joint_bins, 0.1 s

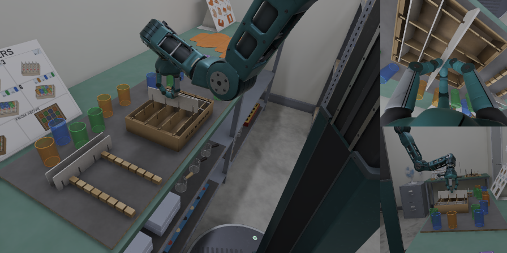R joints 40 16 88 -42 -91 -110, 338 -328 131, -3 -5 -100, 45 89 -6, 0, tips 0 -11 152, 6 3 152, -7 4 151. Torso joints 812. Base. Camera 259 427 569, 1 -79 -61, -100 -5 5

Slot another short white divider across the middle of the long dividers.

130 126 129 131 131 131 0 128 128 128 128 128 128 128 128 128 128 128 128 128
